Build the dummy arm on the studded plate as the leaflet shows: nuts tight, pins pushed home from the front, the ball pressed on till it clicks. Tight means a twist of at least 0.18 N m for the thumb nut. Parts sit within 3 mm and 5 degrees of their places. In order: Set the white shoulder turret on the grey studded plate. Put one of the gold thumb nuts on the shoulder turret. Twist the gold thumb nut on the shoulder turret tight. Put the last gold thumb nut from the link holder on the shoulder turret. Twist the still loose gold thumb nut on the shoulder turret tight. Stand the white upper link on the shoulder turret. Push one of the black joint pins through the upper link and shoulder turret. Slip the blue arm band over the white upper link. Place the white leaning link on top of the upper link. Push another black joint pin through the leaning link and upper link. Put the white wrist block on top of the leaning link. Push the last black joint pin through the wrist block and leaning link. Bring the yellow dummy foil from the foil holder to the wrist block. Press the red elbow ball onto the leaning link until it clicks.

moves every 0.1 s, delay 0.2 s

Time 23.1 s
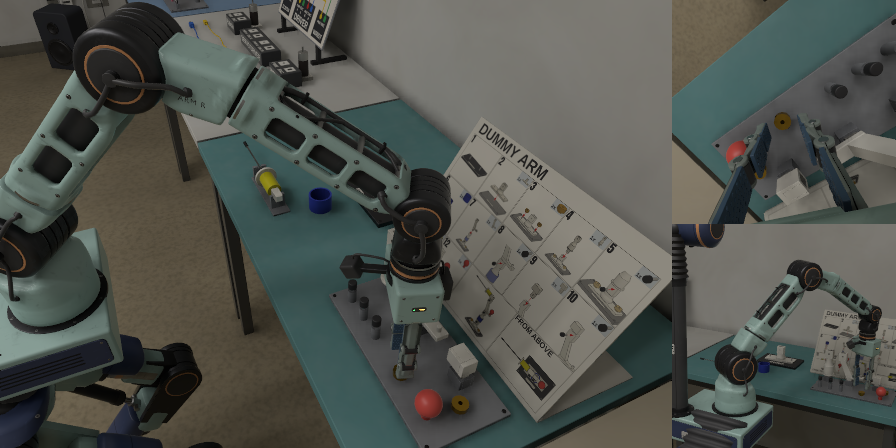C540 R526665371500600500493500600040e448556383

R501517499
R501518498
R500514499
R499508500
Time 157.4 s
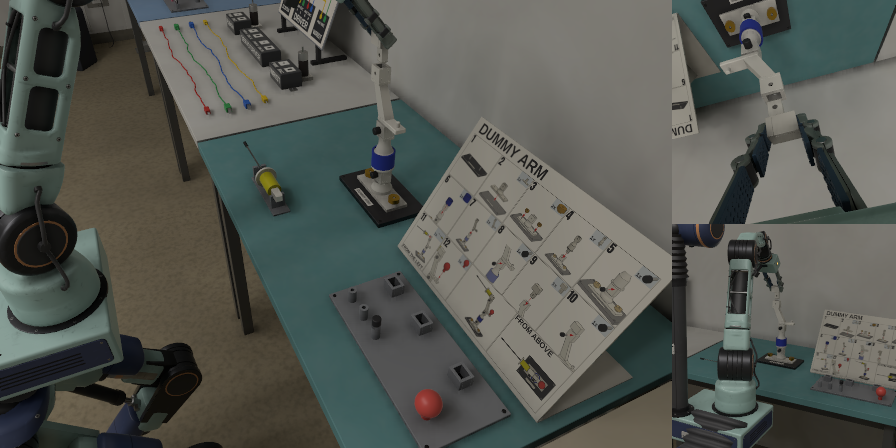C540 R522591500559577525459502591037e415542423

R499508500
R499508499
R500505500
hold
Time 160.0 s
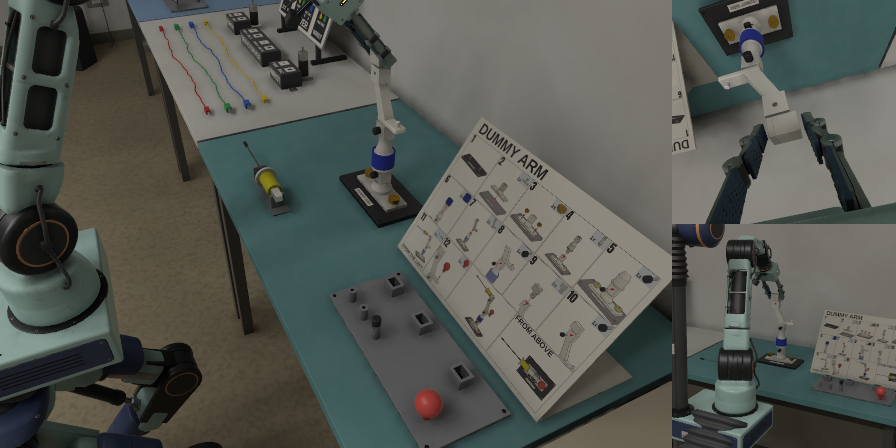C540 R521599499558577525459502591051e414542424

R481478482494497499500
R485489475489493499500
R492505466483489498500
R497517457478486498500
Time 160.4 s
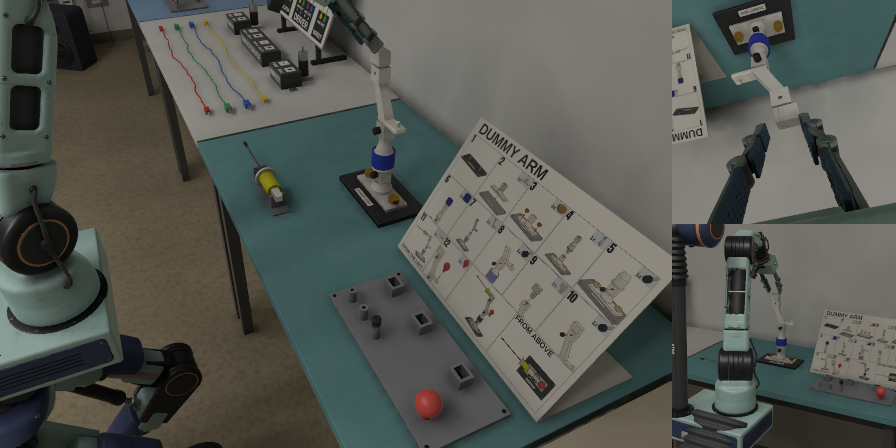C540 R514590494559577523457505590039e408538418

R500525456476484499500
R500528456475484500500
R500529455475484500500
R500529456476484501500
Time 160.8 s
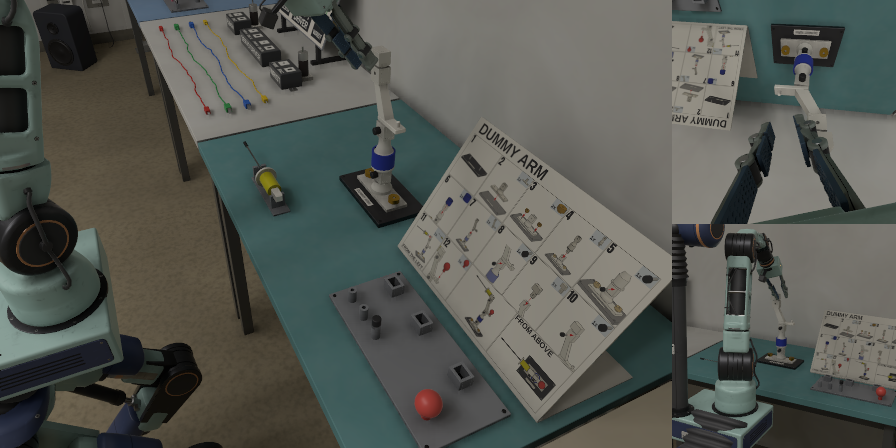C540 R511596477558581512441532574030e404536411

R500530456477484502500
R500531457477484503500
R500531456476484504500
R500530457476484504500
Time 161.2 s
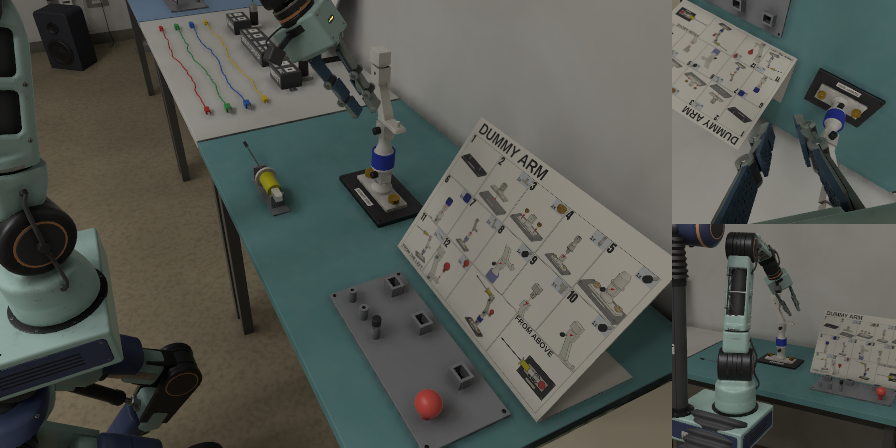C540 R512609458557582497426552542030e403535408

R500532456476484505500
R500532457477485506500
R500532457478485507500
R500532457478485507500
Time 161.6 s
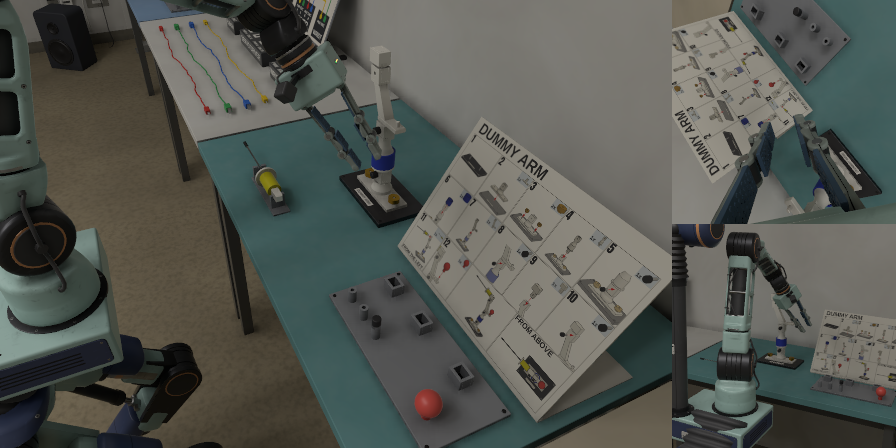C540 R512622439555582481417556502030e404535407

R500532458478485508500
R500533459478485509500
R500534459479486510500
R499533460480486510500
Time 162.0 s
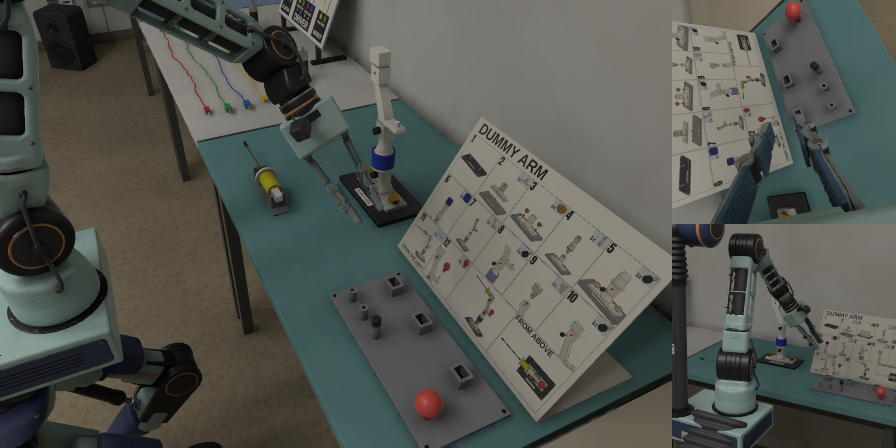C540 R512637420552579467416541466030e408536409

R500533462481487509500
R500532466483489509500
R500524476488492507500
R499515484492495504500
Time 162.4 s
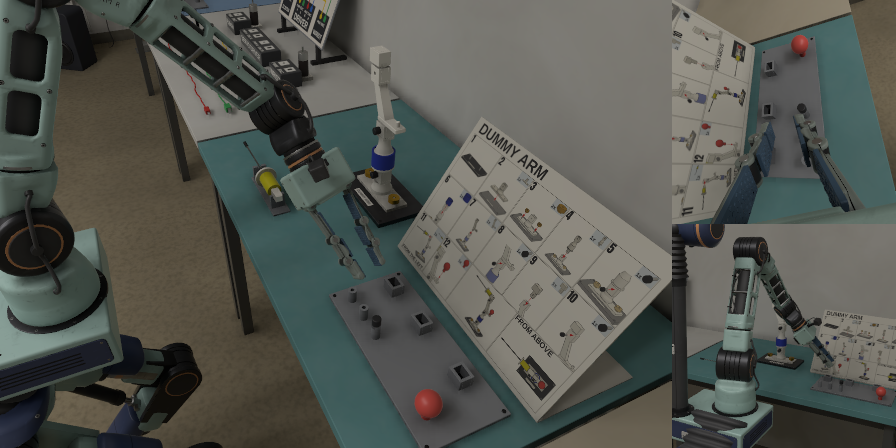C540 R512651403549574454422514439030e417540414

R499506494
R500502499
hold
R500500500
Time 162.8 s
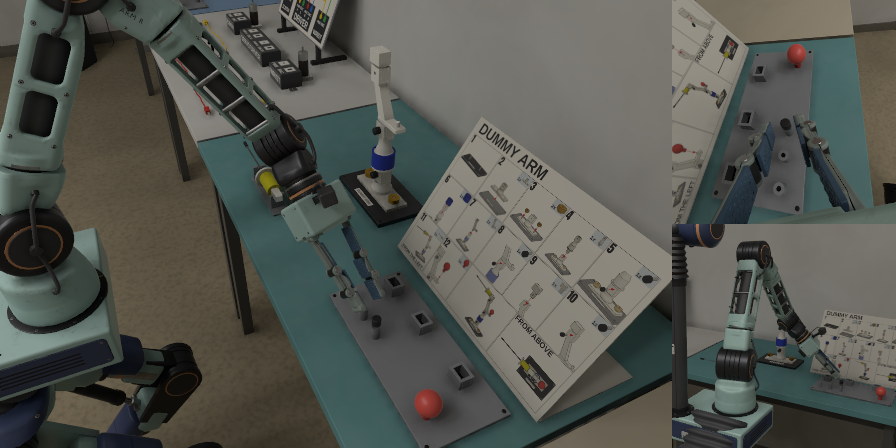C540 R512659395548571449427500432030e422542417

R500501499
R503504497
R505508494
R508512491
R509513491
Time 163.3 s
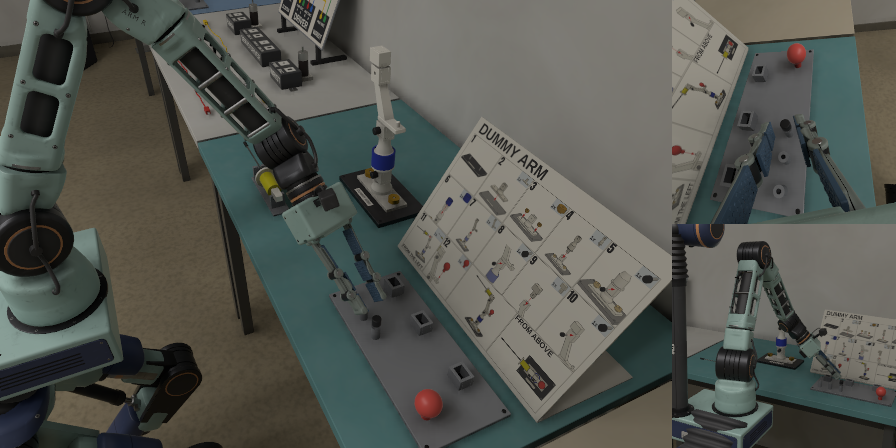C540 R513660394548571449427501432030e423543418

R507510493
R504505496
R502502498
hold
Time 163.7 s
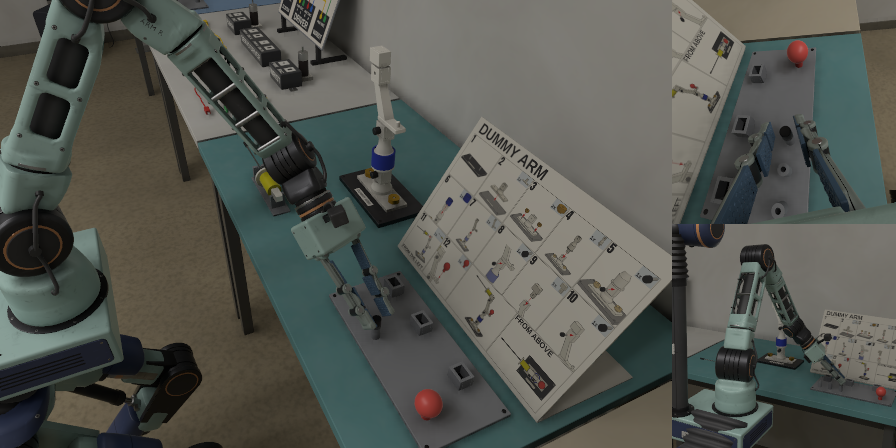C540 R516665391548571448427501432030e428546420

R500500500
R499500500500500501478
hold
R500500500500500500500
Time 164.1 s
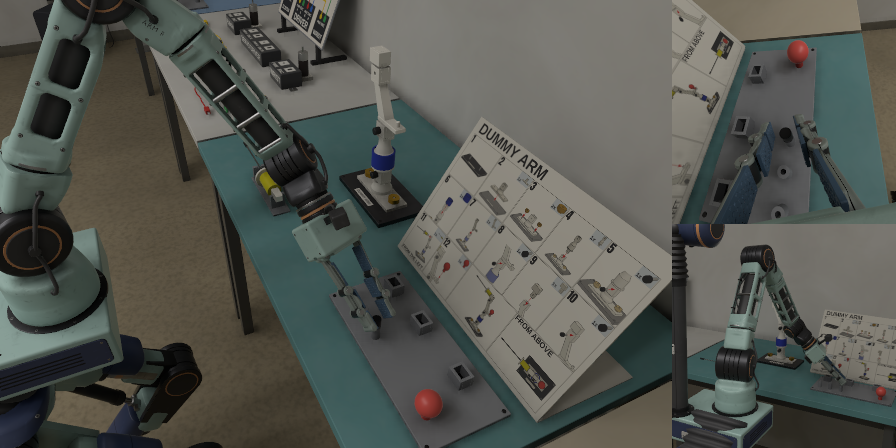C540 R516665390548571449427501432030e428546420

hold
R500500500
hold
hold
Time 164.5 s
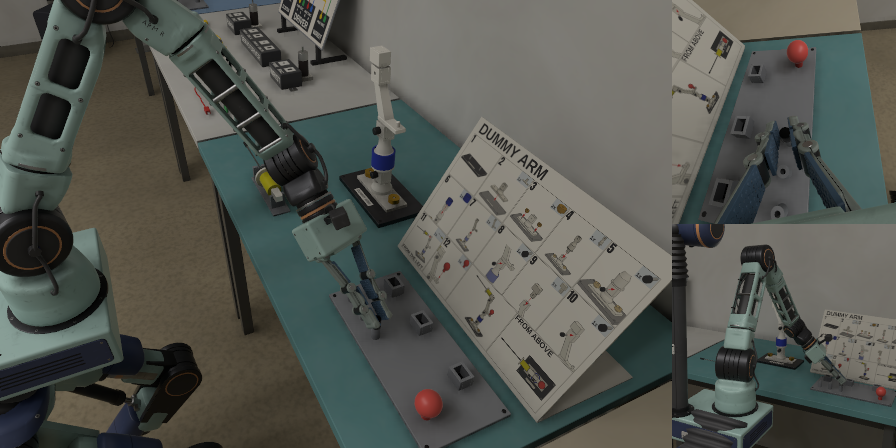C540 R516665390548571449427500432015e428546420

hold
R500495500
R500490500
R500481500
R500474502501501499500
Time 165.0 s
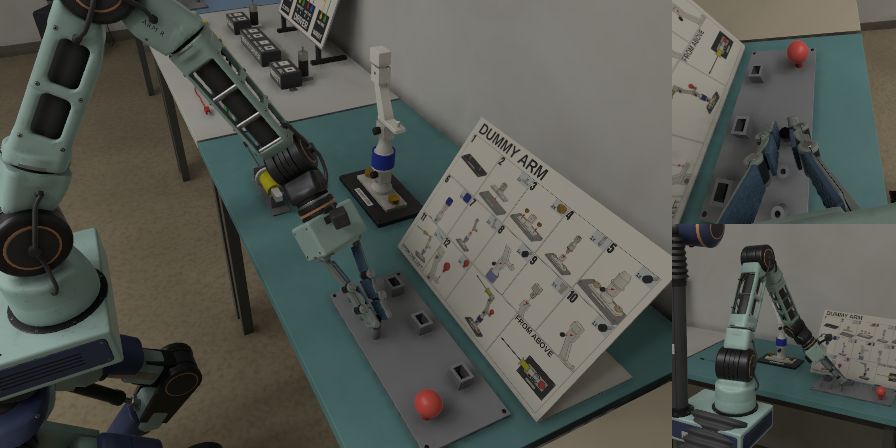C540 R516664391548571449427500432014e428546419

R499471510504503497500
R498473519508506494500
R496476531514509491500
R495479541519512489500
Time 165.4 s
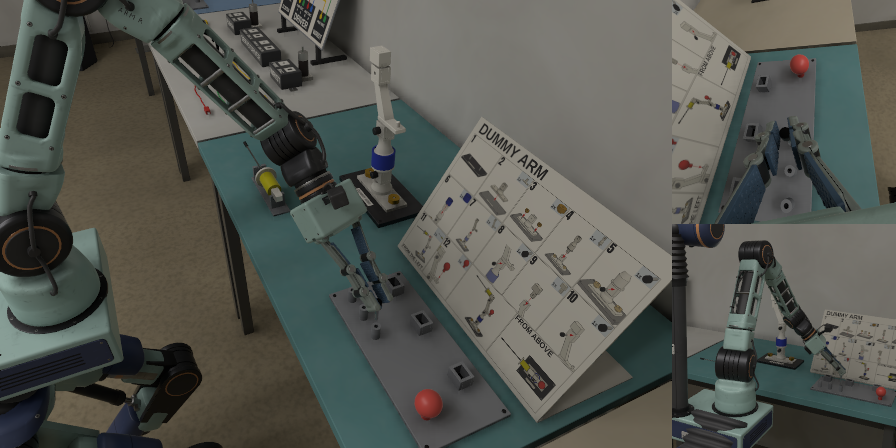C540 R516654392549571450425504433014e421541415

R495480545521514488500
R495481547521515488500
R495480548522515488500
R495480548523515489500
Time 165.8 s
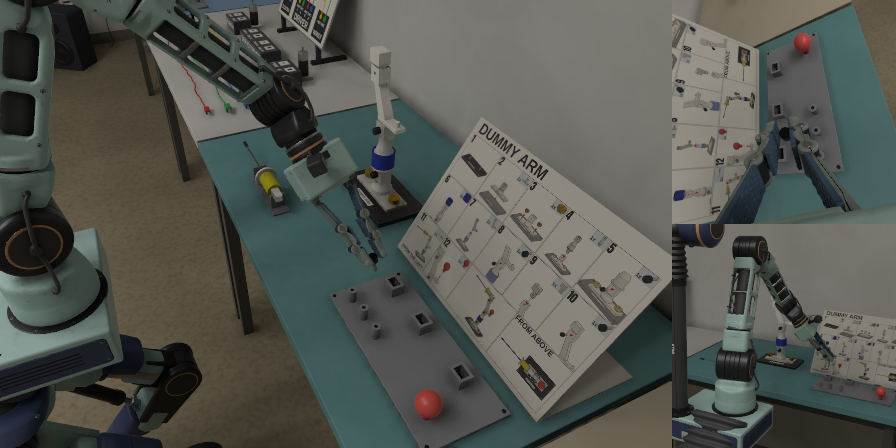C540 R514644409552575460418532452014e412538411

R494480549524516490500
R495479549525516490500
R495479550526516491500
R494479550526516492500
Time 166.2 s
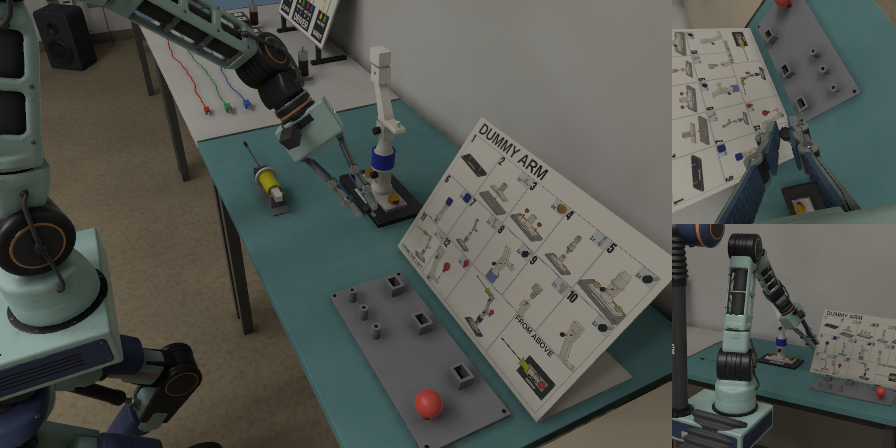C540 R511636429557577473418556487014e407536409

R494479549525516493500
R494479550525515493500
R495479549526515494500
R495479548526515495500
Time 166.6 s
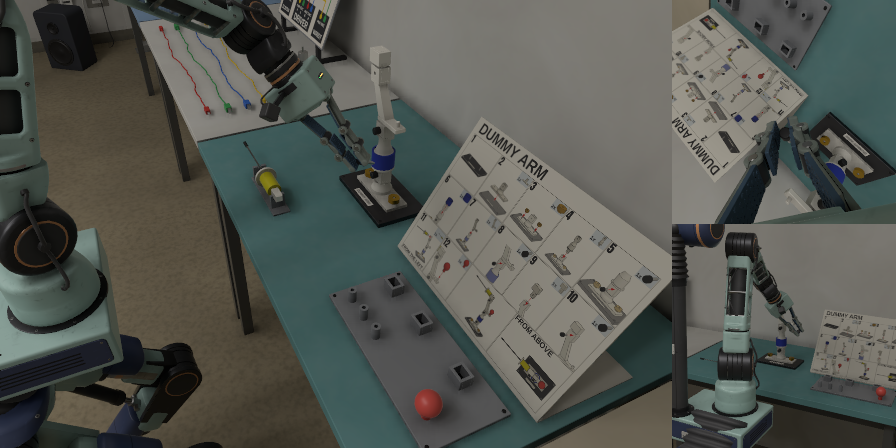C540 R509626451562577488428563529014e403535409

R495480548526515496500
R494481548525514497500
R495480546525513498500
R495481541523512498500
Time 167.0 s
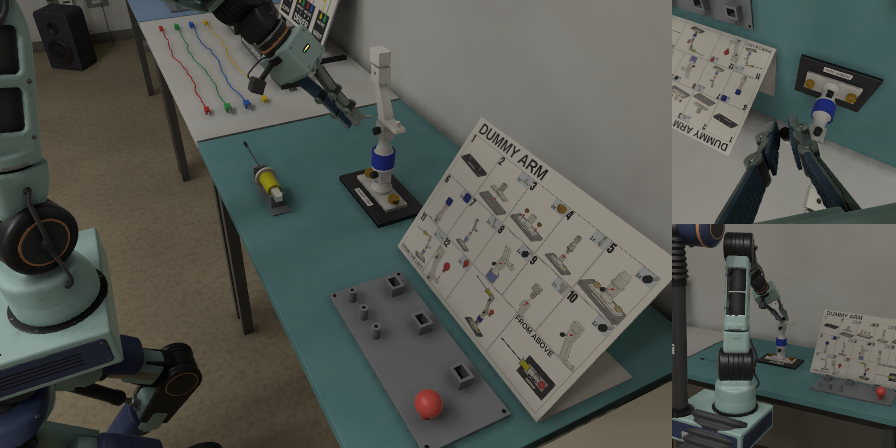C540 R506617472567574502443549566014e402535411

R497487531518509499500
R498492521512506499500
R499496509
R499498502502500500500
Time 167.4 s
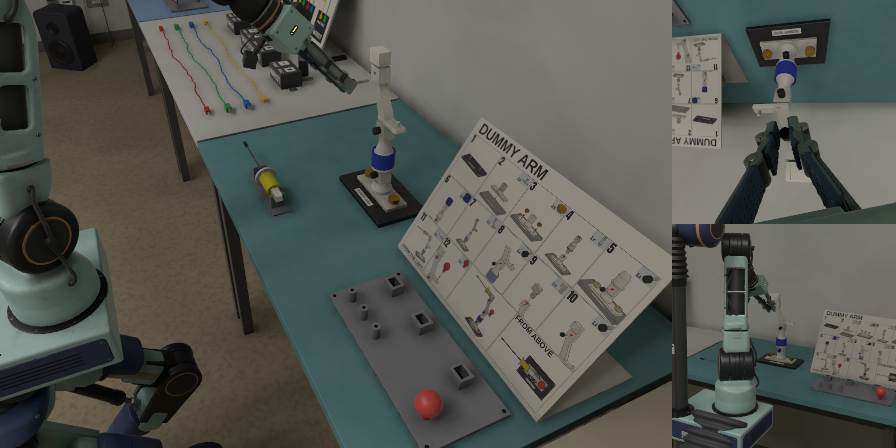C540 R504610490570571513458525587014e402536414

hold
hold
R502500498
R504500496
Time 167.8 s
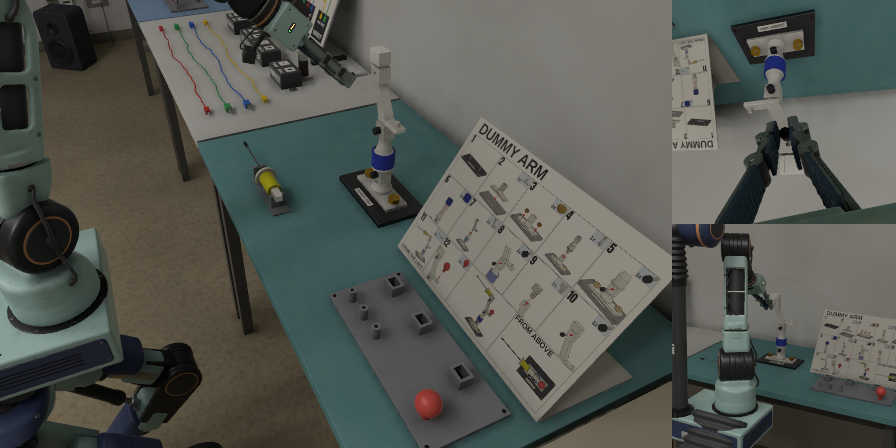C540 R504609492570569516460520589014e402536415

R506500497
R506500500
R506500503500500499500
R506500503
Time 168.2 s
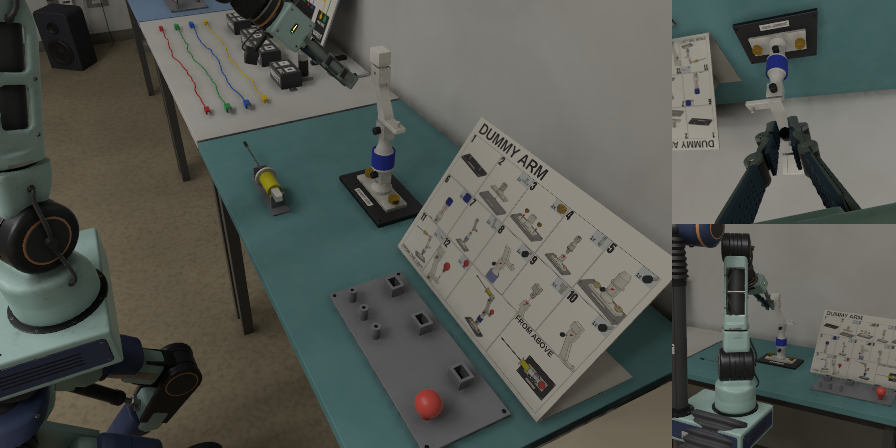C540 R505609491570570516460520589014e402536415

R507499503500500501500
R509498504499500503500
R510498505498500504500
R510498505498500504500e508505512
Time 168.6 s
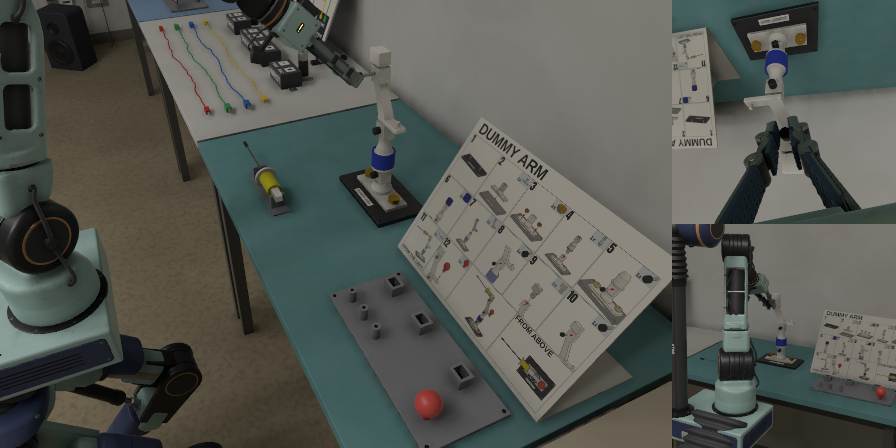C540 R508609492570570515460520589014e404537416

R506499503
hold
hold
hold
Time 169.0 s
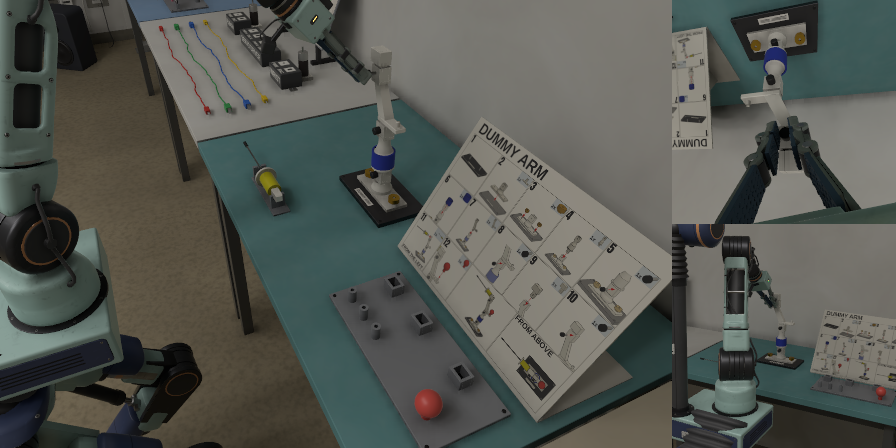C540 R512608494566574514459520589014e407539421

hold
hold
R507500503
R513500506
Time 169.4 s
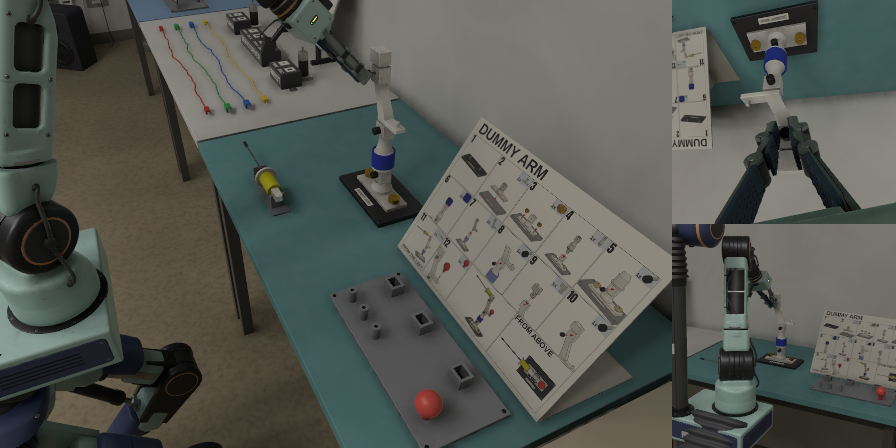C540 R512608494566573514459520589014e407539420

R514501506
R510501504
R506500502
R502500501
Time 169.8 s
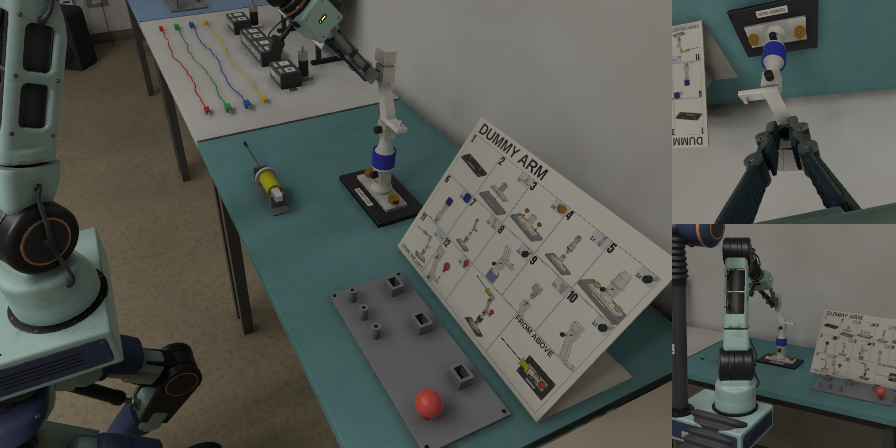C540 R516608496566574514459520589014e410540423

hold
hold
hold
R501500500500500500515
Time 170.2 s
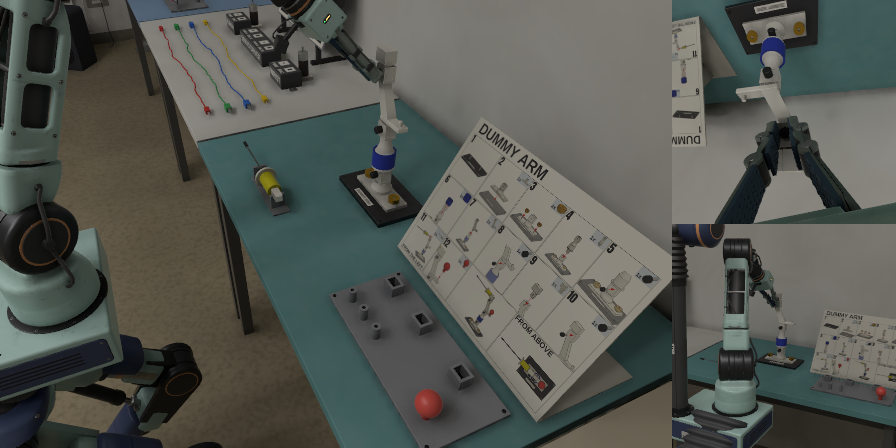C540 R517608496567573514459520589014e411541424

R501500500500500500513
hold
hold
hold
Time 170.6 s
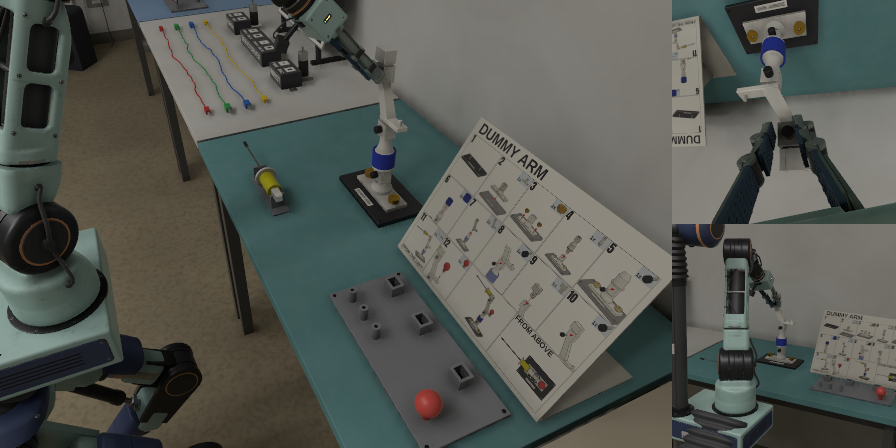C540 R517608496567573514459520589028e411541424

hold
R496496499
R491491498
R484483497
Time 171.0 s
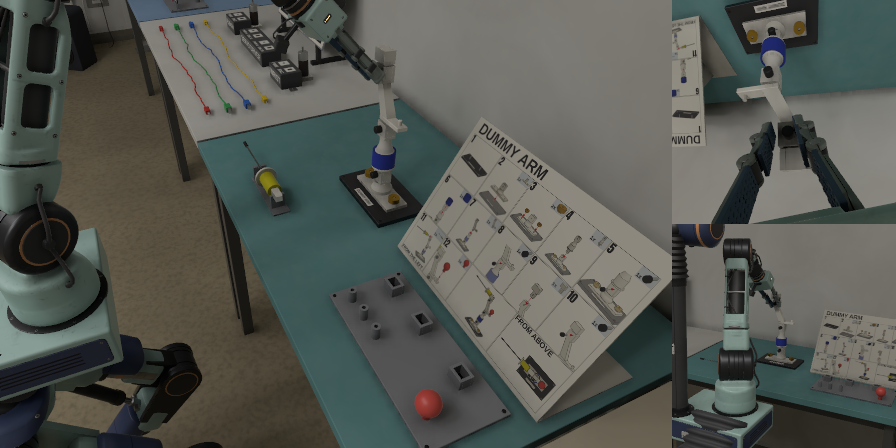C540 R517608496566573514459520589028e411541424

R480477496498499501518
R478476496496496504500
R480480497494493506500
R481488497492491507500
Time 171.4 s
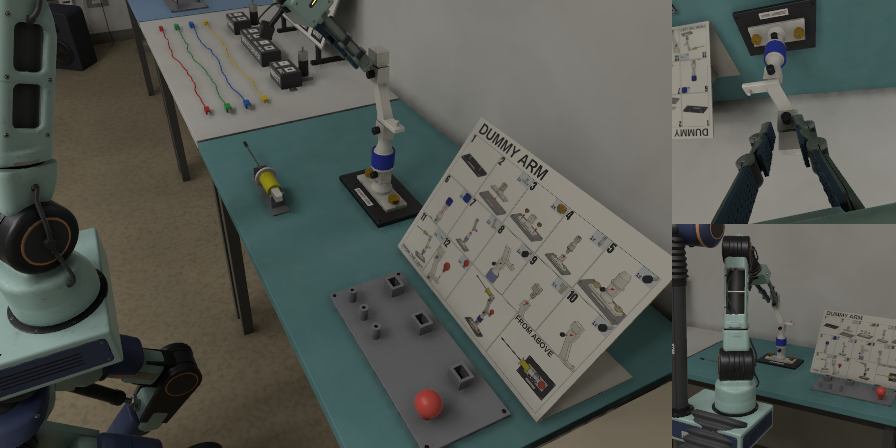C540 R510600495566574514457521588032e407538420

R481497498491489507500
R482505497490487506500
R481509497490486505500
R480513497491486504500
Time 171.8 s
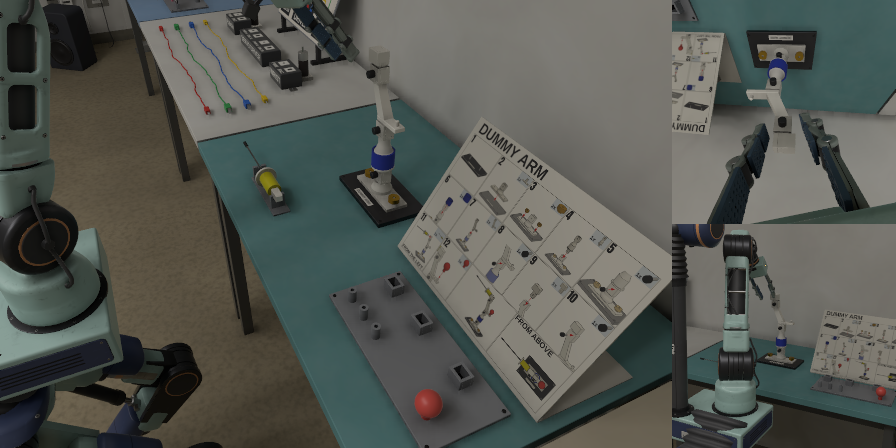C540 R502596494556582513443527578046e406537417

R480515497491486504500
R480518497491486503500
R480520497492485502500
R479522497492484502500
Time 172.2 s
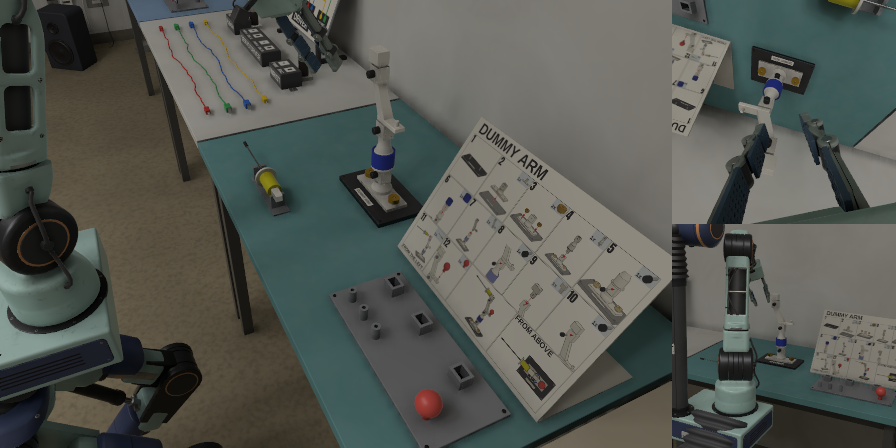C540 R493602492549587513426533559046e404536415

R479523497492484502500
R479525498493485501500
R478526497493484500500
R478527497493484500500
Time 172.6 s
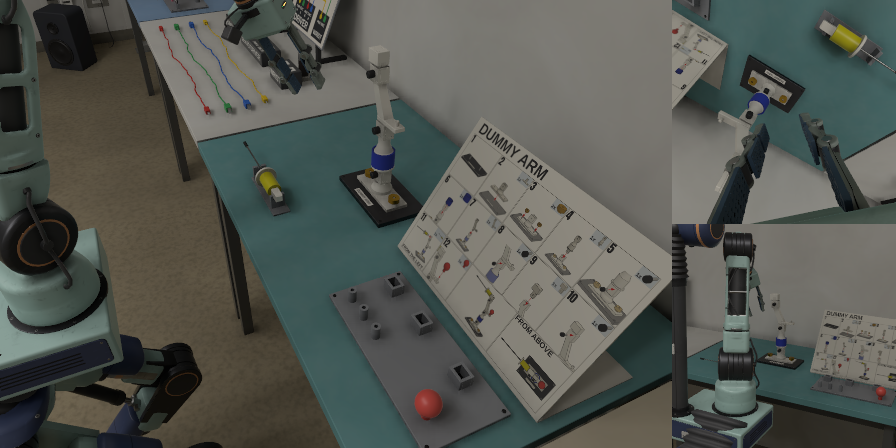C540 R484612491544589513414537536046e402535412

R479528497493484500500
R479529497493484499500
R479531497494484498500
R479535497494484498500
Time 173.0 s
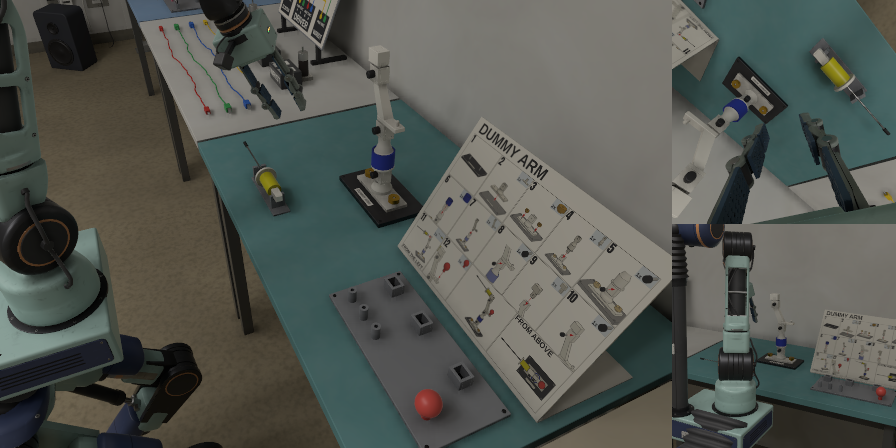C540 R475624489541590514409540510046e400535410

R479537497494484497500
R480539498495484497500
R481542498495485496500
R484542497496488496500
